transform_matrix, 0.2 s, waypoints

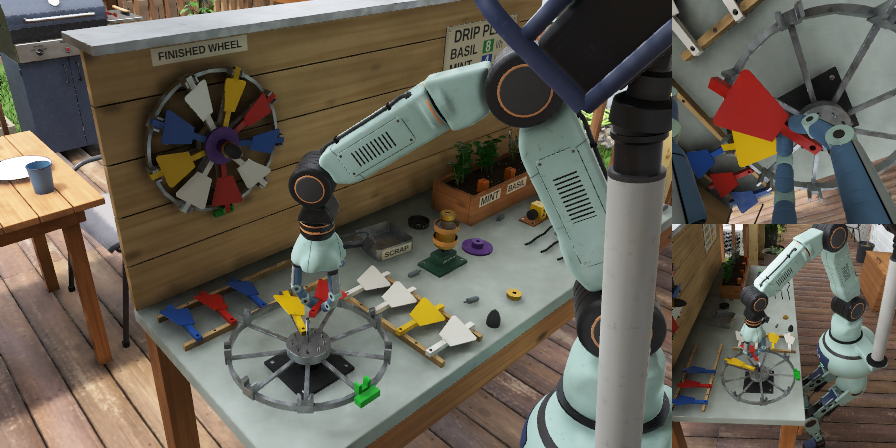R 426 131 961, 1 -5 -100, -26 97 -5, 74, tips 0 -108 131, 12 7 148, -11 7 148. Base. Camera -97 822 1607, 50 -71 -49, -82 -58 0
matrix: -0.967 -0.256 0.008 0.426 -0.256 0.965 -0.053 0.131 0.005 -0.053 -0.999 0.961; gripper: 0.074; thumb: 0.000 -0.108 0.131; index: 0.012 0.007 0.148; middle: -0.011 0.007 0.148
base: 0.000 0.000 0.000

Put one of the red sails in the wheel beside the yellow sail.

matrix: -0.966 -0.257 0.008 0.427 -0.257 0.965 -0.053 0.130 0.006 -0.053 -0.999 0.960; gripper: 0.059; thumb: 0.000 -0.107 0.131; index: -0.007 0.005 0.138; middle: 0.007 0.005 0.138
base: 0.001 0.000 0.000
